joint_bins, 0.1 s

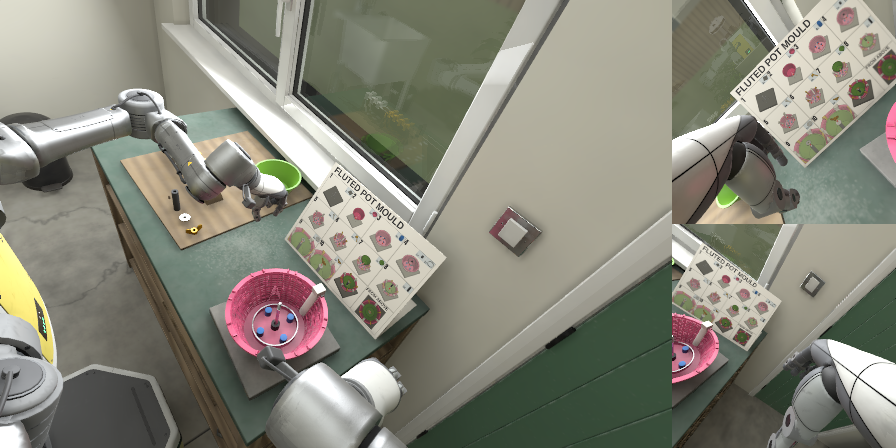R joints 60 125 -52 113 -69 56 -167, 449 -463 333, 0 0 -100, 100 0 0, 104, tips 9 -10 133, 25 112 135, 6 113 135, -11 113 131. L joints 77 41 -67 119 49 -97 84, 631 48 181, 0 9 -100, -100 3 0, 21, tips 14 -25 134, 16 -77 135, 7 -47 80, -11 -44 71. Torso joints 651. Base. Camera 237 -513 867, 55 46 -70, 77 -60 22

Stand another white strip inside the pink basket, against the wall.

128 128 128 128 128 128 128 255 128 128 128 128 128 128 128 128 128 128 128 128 122 140 130 135 126 132 122 50 128 128 128 128 128 128 128 128 128 128 128 128 128 128 128 128
